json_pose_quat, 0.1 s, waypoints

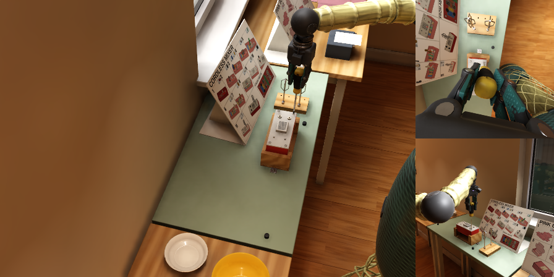R 575 -388 277, -1 -1 -100, -100 6 1, 31. Base. Camera 286 888 1393, 31 -60 -74, -91 -42 -4
{"arm": {"position": [0.575, -0.388, 0.277], "rotation": [0.008, 0.686, -0.727, 0.000], "gripper": 0.031}, "base": [0.000, 0.000, 0.000]}

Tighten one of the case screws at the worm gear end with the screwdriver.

{"arm": {"position": [0.575, -0.389, 0.278], "rotation": [0.010, 0.686, -0.728, -0.003], "gripper": 0.022}}
